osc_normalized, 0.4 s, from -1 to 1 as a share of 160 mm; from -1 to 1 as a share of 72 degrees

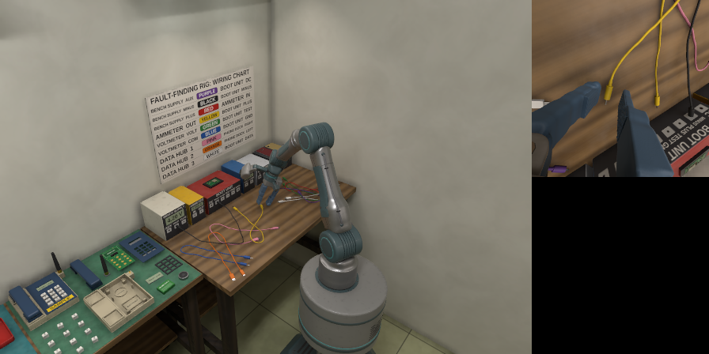R 554 -140 44, 24 29 -93, 61 70 38, 32. Base. Camera -455 1008 1087, 56 -66 -51, -77 -64 -1

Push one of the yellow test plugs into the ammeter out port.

[-0.031, -0.008, -0.110, 0.008, -0.008, 0.036, 0.71, 0.000, 0.000, 0.000]
